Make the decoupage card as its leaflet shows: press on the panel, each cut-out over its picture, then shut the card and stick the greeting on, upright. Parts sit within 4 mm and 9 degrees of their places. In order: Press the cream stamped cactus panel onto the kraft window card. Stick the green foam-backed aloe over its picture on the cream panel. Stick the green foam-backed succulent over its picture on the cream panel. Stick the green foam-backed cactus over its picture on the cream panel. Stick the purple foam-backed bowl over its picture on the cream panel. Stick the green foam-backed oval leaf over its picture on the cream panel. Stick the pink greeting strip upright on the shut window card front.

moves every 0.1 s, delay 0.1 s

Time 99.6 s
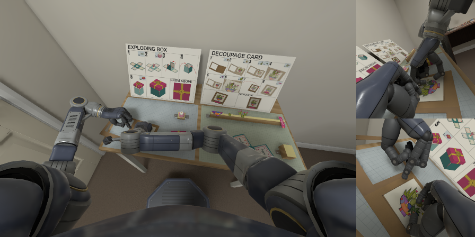C556 R453639319499600504494496600012t518528606i518567607m507543574r490540566l479539559e532602297 L436630327552582477415551489000t521456580i517454624m506456574r490460566l478462560e397605264 E500556

R500500498500504500500
hold
R501499499
Re499496503
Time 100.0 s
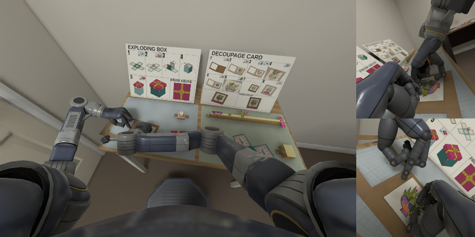C556 R453639318500600504498496600012t518528606i518567607m507543574r490540566l479539559e531602297 L436630327552582477415551489000t521456580i517454624m506456574r490460566l478462560e397605264 E500556

hold
hold
R501501500
R501503500
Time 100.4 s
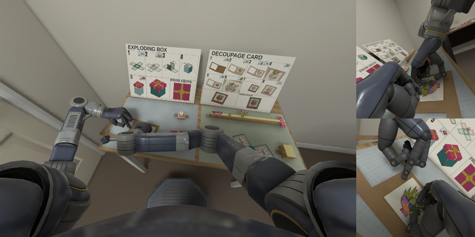C556 R453639318500600504498496600012t517528606i518567607m507543574r490540566l479539559e531601298 L436630327552582477415551489000t521456580i517454624m506456574r490460566l478462560e397605264 E500556

R501505500
R500505499
R500504499499501500500
R501502499
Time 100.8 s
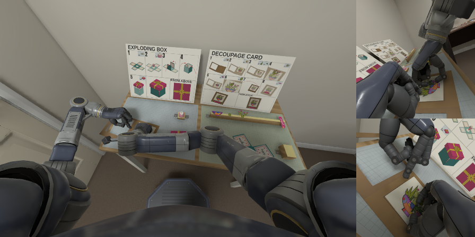C556 R452641318500600504498496600012t517528606i518567607m507543574r490540566l479539559e531602297 L436630327552582477415551489000t521456580i517454624m506456574r490460566l478462560e397605264 E500556

R501501499500500500500
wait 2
Rt500504501i500496501
hold
Ri500495500
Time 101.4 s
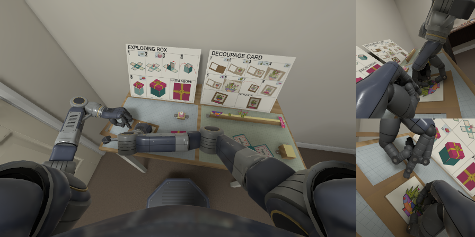C556 R452642318500600503498497600010t517529606i518565608m507543574r490540566l479539559e531602297 L436630327552582477415551489000t521456580i517454624m506456574r490460566l478462560e397605265 E500556

Rt500503500i500495500
Ri501495500
Ri501495500
Rt501502500i501495500
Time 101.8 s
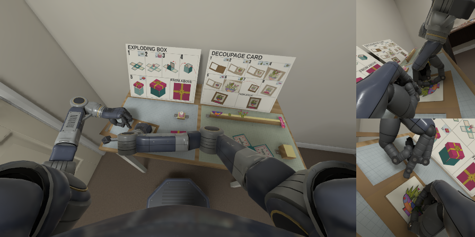C556 R452642318500600503498497600003t517533606i519559608m507543574r490540566l479539559e531602297 L436630327552582477415551489000t521456580i517454624m506456574r490460566l478462560e397605265 E500556

Rt500503500i500495500
Rt500504500i499500500
hold
Rt500505500
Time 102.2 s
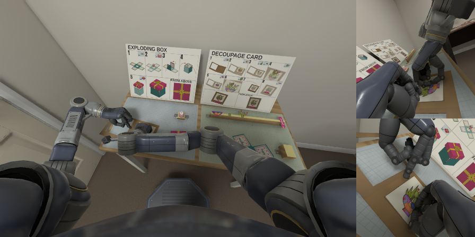C556 R452641319499600503498497600002t517534607i518558608m507543574r490540566l479539559e531602297 L436630327552582477415551489000t521456580i517454624m506456574r490460566l478462560e397605265 E500556

hold
Rt501504500
hold
Rt501504499
Ri500499499
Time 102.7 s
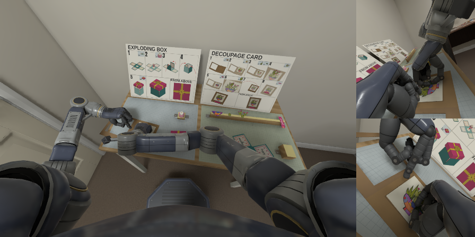C556 R452641318499600503498497600000t517536607i518559608m507543574r490540566l479539559e531602297 L436630327552582477415551489000t521456580i517454624m506456574r490460566l478462560e397605265 E500556

Rt500501499
Rt501500499i501497499m500500499r500500499l500500499
Rm500500498r500500498l500500498
Rm500500497
Ri500498499r500501498
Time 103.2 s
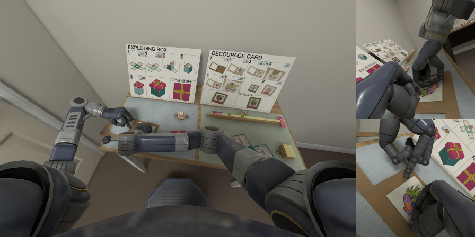C556 R452641319500600503498497600001t517535606i519559608m507543573r490540565l478539559e531602297 L436630327552582477415551489000t521456580i517454624m506456574r490460566l478462560e397605264 E500556

hold
hold
R501501498502500499500
R502500498503499500500
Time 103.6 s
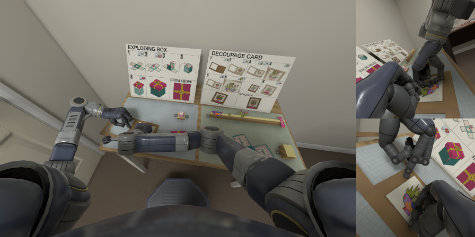C556 R452642319500600504498496600001t517535606i518559608m507543571r490541563l478539557e531602297 L436630327552582477415551489000t521456580i517454624m506456574r490460566l478462560e397605264 E500556

R502500498505497500500
R502500499505495500500
R502500499504490500500
R502500500502484500500
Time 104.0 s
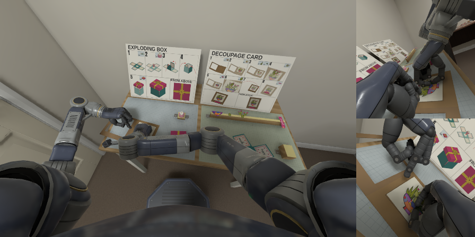C556 R453641319499599510492490599001t518535606i518559608m507543571r490541563l478539557e534603297 L436630327552582477415551489000t521456580i517454624m506456574r490460566l478462560e397605265 E500556

R503500501500482500500
R503500501500481500500e523500506
R503500500500481501500
R502500500500482501500
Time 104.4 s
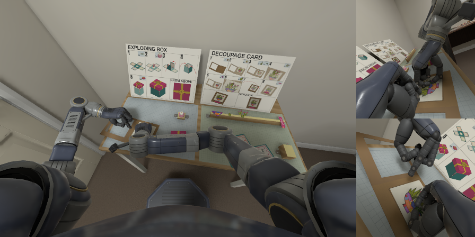C556 R453641319497599511469489594001t518536606i518559608m507543571r490541563l478539557e541603299 L436630327552582477415551489000t521456580i517454624m506456574r490460566l478462560e397605264 E500556

R502500500500482500500
R503500500500481500500e521495506
R503500501500481501500
R502500501500483501500
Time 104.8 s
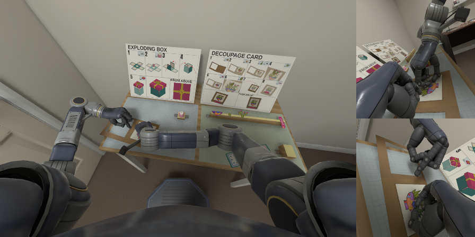C556 R453641319494599509443489582000t518536606i518559608m507543571r490541563l478539557e550602301 L436630327552582477415551489000t521456580i517454624m506456574r490460566l478462560e397605265 E500556

R502500500500487500500
R502500500500491500500
hold
hold
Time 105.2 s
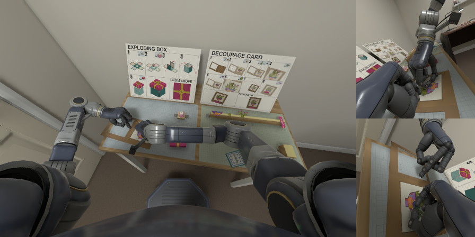C556 R454641320492599508427489568000t518536606i518559608m507543571r490541563l478539557e556600302 L436630327552582477415551489000t521456580i517454624m506456574r490460566l478462560e397605264 E500556

hold
R501500500500496500500
R502500500500492500500
R502500500500488500500e510490506
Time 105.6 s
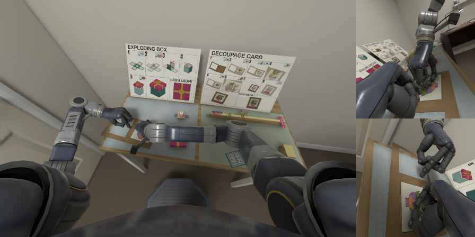C556 R454641320492599507424489564000t518536606i518559608m507543571r490541563l478539557e558599303 L436630327552582477415551489000t521456580i517454624m506456574r490460566l478462560e397605264 E500556

R503500501500484501500
R503500501500482501500
R503500501500481500500
R503500501500481500500
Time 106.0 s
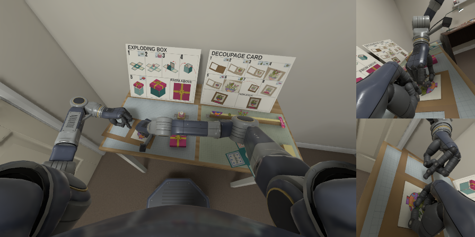C556 R455641320490599505411489544000t518536606i518559608m507543571r490541563l478539557e562593307 L436630327552582477415551489000t521456580i517454624m506456574r490460566l478462560e397605264 E500556

R503500501500481500500
R503500500500481500500e504479511
R503500501500481500500
R503500502500481500500
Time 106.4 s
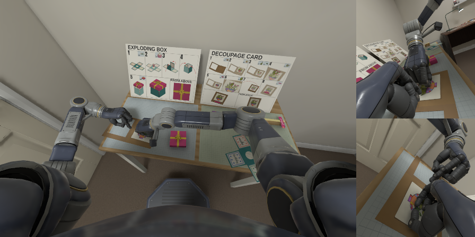C556 R456641320490599502402490517000t518536606i518559608m507543571r490541563l478539557e564585311 L436630327552582477415551489000t521456580i517454624m506456574r490460566l478462560e397605264 E500556

R503500501500482501500
R503500500500486501500
R502500499500491500500
R501500498500495500500
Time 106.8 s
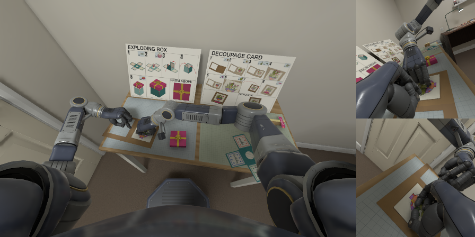C556 R456641321489599500401489494000t518536606i518559608m507543571r490541563l478539557e563584311 L436630327552582477415551489000t521456580i517454624m506456574r490460566l478462560e397605264 E500556

hold
hold
hold
L503502497500499500500
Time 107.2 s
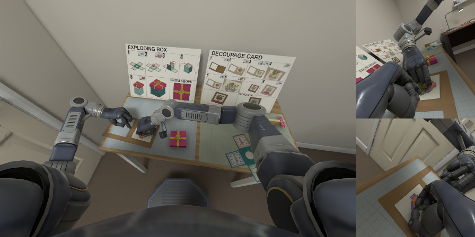C556 R456641321489599499401489491000t518536606i518559608m507543571r490541563l478539557e563585311 L436630327552582477415551489000t521456580i517454624m506456574r490460566l478462560e397605264 E500556

L505506494500498500500
L507509491500497500500
L508512490500496500500
L507512492
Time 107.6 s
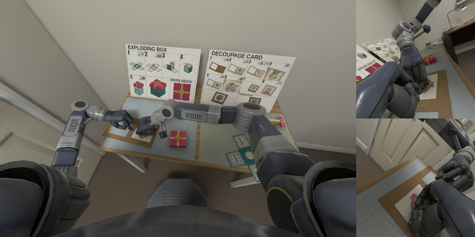C556 R456641321489599499401489491000t518536606i518559608m507543571r490541563l478539557e563585311 L438633324553582479415551486000t521456580i517454624m506456574r490460566l478462560e399607261 E500556

L506510495
L504507498
L502505499
L501503499
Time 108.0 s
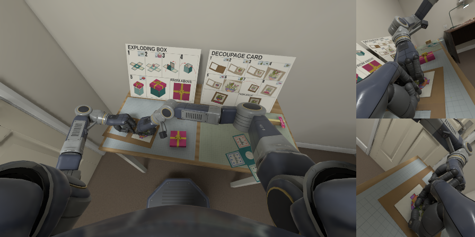C556 R456641321489599499401489491000t518536606i518559608m507543571r490541563l478539557e563585311 L439638323553582480415551485000t521456580i517454624m506456574r490460566l478462560e401610258 E500556

L501502499
Li500498501
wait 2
R501500500
hold
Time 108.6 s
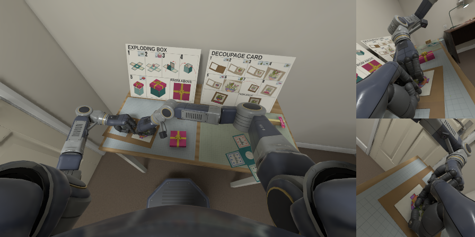C556 R456641321489599499401489491000t518536606i518559608m507543571r490541563l478539557e563585311 L439638323553582480415551485000t521456580i518452624m506456574r490460566l478462560e401611258 E500556

R501500500500499500500 Li499499500
R502500501
R503500501500499500500
R503500501500499500500 L501501499500499500500
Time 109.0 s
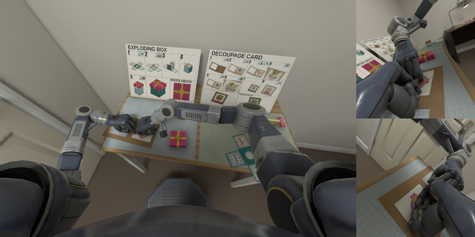C556 R457641322489599499401489490000t518536606i518559608m507543571r490541563l478539557e563585311 L439638323553582480415551485000t521456580i517452624m506456574r490460566l478462560e401611258 E500556

R502500501500498501500 Li500501500
R502500501
hold
Li500499500
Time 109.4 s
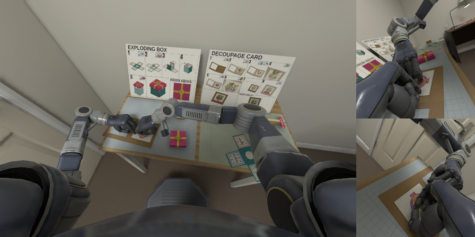C556 R457641322489599499401489488000t518536606i518559608m507543571r490541563l478539557e563586311 L439638323554582480416551484000t521456580i517452625m506456574r490460566l478462560e401611258 E500556

R501500500
hold
Li499497501
Li499497501
Rm500500499l501500499
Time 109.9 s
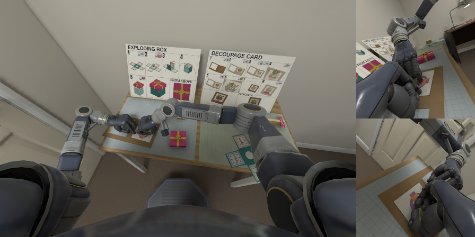C556 R457641322489599499401489488000t518536606i518559608m507543571r490541563l478539557e563586311 L439638323554582480416551484000t521456580i517453624m506456574r490460566l478462560e401611258 E500556

Rt499499500i500500499m499500500l501500500
Rt499496501i499503500m500500502r500500502l500500501
Rt499493502i499506500m500500502r500499503l500500502 Li500499500
R501499499m500500502r500500502
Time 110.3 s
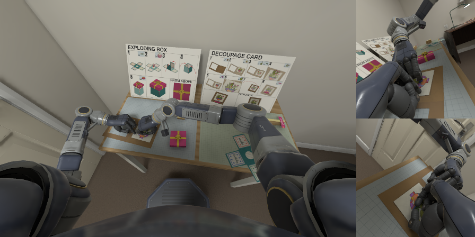C556 R457641322489599499401489488001t518536605i518559607m506543571r490541563l479539557e563586311 L439638323554582480416551484000t521456580i517451625m506456574r490460566l478462560e401611258 E500556

Rt500493502m500500502r500500502l500500501 Li499500500
Rt500494501l500500501 Li499498501
hold
Rt500496501 Li499499500
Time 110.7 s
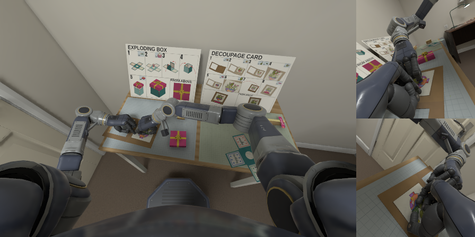C556 R457641322489599499401489488009t517530606i518565608m507543574r490541566l479539559e563585311 L439638323554582480416551484000t521456580i517452625m506456574r490460566l478462560e401611258 E500556

hold
hold
Li499498501
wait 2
R501499499
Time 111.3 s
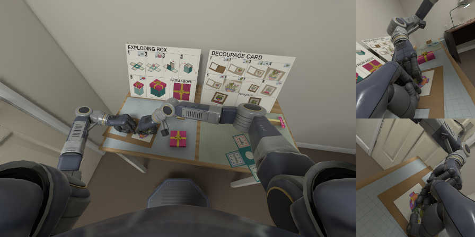C556 R457641322489599499401489488011t517528606i517565608m507543574r490541566l479539560e563585311 L439638323554582480416551484000t521456580i517451625m506456574r490460566l478462560e401611258 E500556

R501498499t501498501 Li499500500
R502496500500500498500t501499501 Li500501500
R503494500500502495500
R504495500500504492500t500502500e493482509
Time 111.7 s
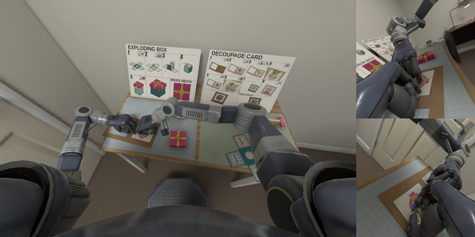C556 R458640323491600499401491488012t518527607i517565608m507543574r490541566l479539560e563583312 L439638323554582480416551484000t521456580i517451625m506456574r490460566l478462560e401611258 E500556

R506496500501505488500e489476511 Le497498501
R507496500501506486500t499502499e486477510
R507496500501506486500e484479508
R506498501501505489500e486483506
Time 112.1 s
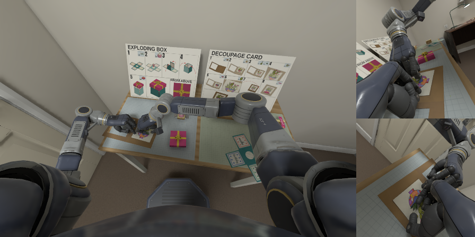C556 R461638323509600500401509496010t518529607i517565608m507543574r490541566l479539560e557573316 L439638323554582480416551484000t521456580i517451625m506456574r490460566l478462560e401610258 E500556

R504498501500504492500
R502499500500502496500 Li500501500
R501499499
hold
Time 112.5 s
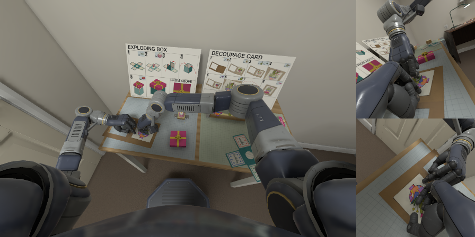C556 R462638323519598499402519501010t517529606i517565608m507543574r490541566l479539560e554570317 L439638323554582480416551484000t521456580i517451625m506456574r490460566l478462560e401610258 E500556

Li500501500
L501500499
R500502499
R500504498
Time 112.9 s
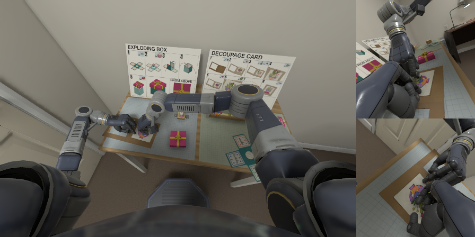C556 R462638323519598500402519501010t517529606i517565608m507543574r490541566l479539560e554570317 L439638323554582480416551484000t521456580i517452625m506456574r490460566l478462560e401610258 E500556

R500505498
R500505498
R501504499
R501503499
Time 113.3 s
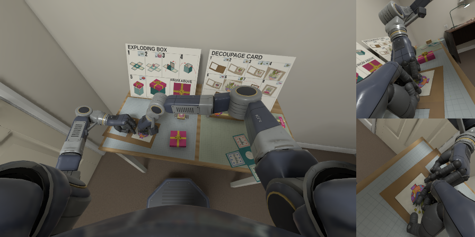C556 R462640323519598500402519501010t517529606i518564607m507543574r490541566l479539560e554571317 L439638323554582480416551484000t521456580i517452625m506456574r490460566l478462560e401610258 E500556

hold
Li500502499
hold
hold
R502498499i499502502 Li500503499
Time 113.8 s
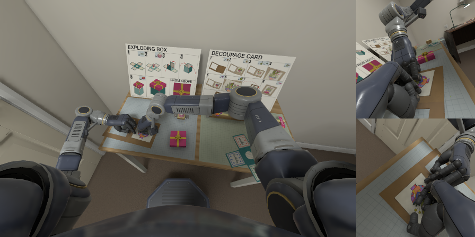C556 R462640323519598500402519501009t517529606i518564607m507543574r490541566l479539560e554572317 L439638323554582480416551484000t521456580i517452625m506456574r490460566l478462560e401610258 E500556

R503492499 Li500502500
R507481501i499502501 Li500502499
R513470502i500500499 Li500502499
R524466503500501501500e525482501 L501499499
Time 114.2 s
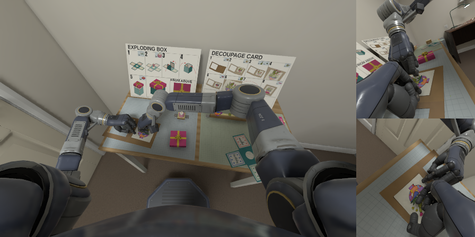C556 R464635323519598500402519501010t517529606i517566609m507543574r490541566l479539560e556570317 L440638323554582480416551484000t521456580i517453624m506456574r490460566l478462560e401610257 E500556

R533468505 L501497499
R541478507500501502500 L501493498
R547488508500502502500e546498488 L501490498501500501500
R552495509500502502500e548501483 L501490496504499502500
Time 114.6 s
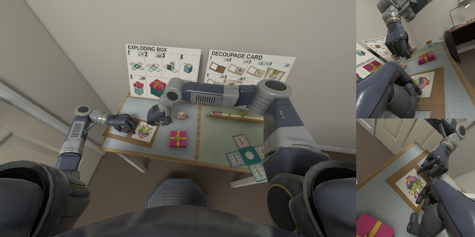C556 R479623326516599500401516503010t517529606i517565607m507543574r490541566l479539560e570564316 L440636323553582480416551484000t521456580i518455623m506456574r490460566l478462560e401610257 E500556

R554498509500501502500e548504478 L501491492507498504500
R553499509500501502500e544506475 L502493488510497506500i500498501
R553500509500502502500e541505472 L502495485513497508500
R554500509e537507470 L503497484514496509500
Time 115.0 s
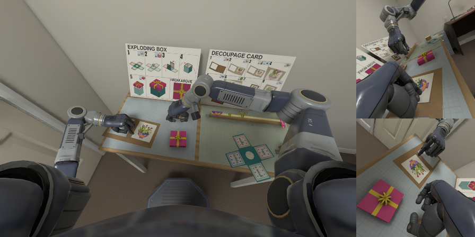C556 R502622331513599500401513505010t517529606i517565607m507543574r490541566l479539560e592565307 L439633320547588493412546487000t521456580i518455624m506456574r490460566l478462560e401612251 E500556

R554500509500501501500e533506469 L503497484515496510500i499498501
R553500510500502502500e530505468 L502497485515496510500
R554500510500502502500e526505468 L502497485514496509500
R554500510500501502500e521505470 L502499485513496508500i500499500
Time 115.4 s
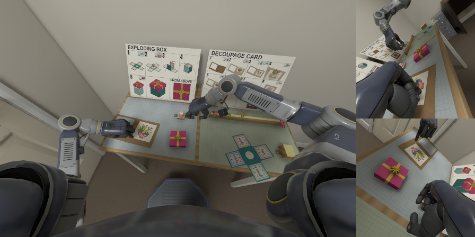C556 R529622336509600500401509508010t517529606i517565607m507543574r490541566l479539560e610569289 L440632313532593519406534490000t521456580i517453624m506456574r490460566l478462560e413620236 E500556

R553500510500501502500e517504473 L502501488511497507500
R553500509500502502500e514504475 L501505493508498506500e539514498
R553500509500502501500e511503478 L500509495504499503500e544514510
R553499510500502501500e508502482 L501509496501500501500i500498501e533509511
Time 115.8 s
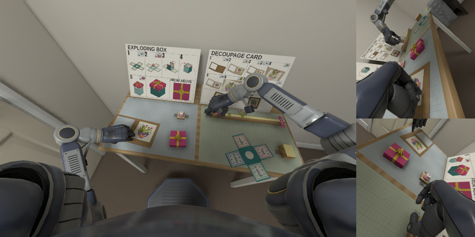C555 R549623340506600500401506511010t517529606i517565607m507543574r490541566l479539560e616570280 L440634311523592532404527491000t521456580i518454624m506456574r490460566l478462560e426624233 E500556

R553499510500501502500e506501486 L501508498e517504506
R552500509500501502500e504500490 L500506499e508502504
R552501509500502502500e503499494 L499504499e506501503
R550504509500502501500e501499498 L499503499
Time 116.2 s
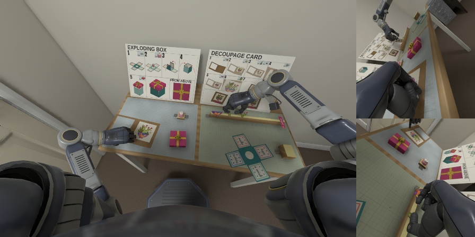C556 R575623346502600500401502513010t517529606i517565607m507543574r490541566l479539560e619571272 L440637310523592532404527491000t521456580i518452625m506456574r490460566l478462560e437627237 E500556

R545506508500501501500e499501502
R532507506500501501500e498502504
R519506503e498501504 Li499499500
R509503501
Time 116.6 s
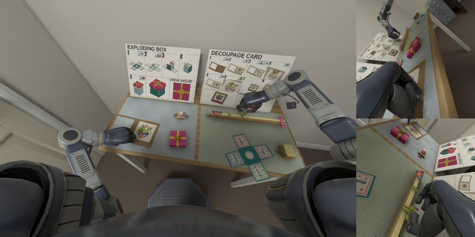C556 R590626348500600500401500515010t517529606i517565607m507543574r490541566l479539560e618572273 L440637310523592532404527491000t521456580i518453624m506456574r490460566l478462560e437627237 E500556

hold
hold
Li499497501
hold
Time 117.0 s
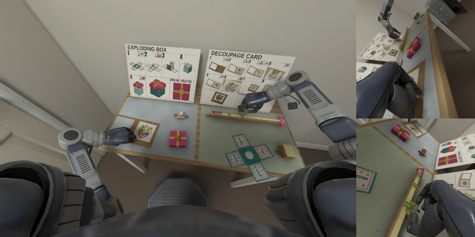C556 R591626349500600500401500515010t517529606i517565607m507543574r490541566l479539560e618572273 L440637310523592532404527491000t521456580i517453624m506456574r490460566l478462560e438627237 E500556

hold
hold
R498499500
hold
hold
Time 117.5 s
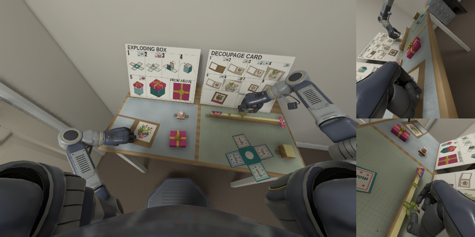C556 R591626349500600500401500515010t517529606i517565607m507543574r490541566l479539560e618572273 L440637310523592532404527491000t521456580i517451625m506456574r490460566l478462560e438627237 E500556

hold
R497502497
R496505494 Li499500500
R495509492 Li499500500
R494512491 Li500501500
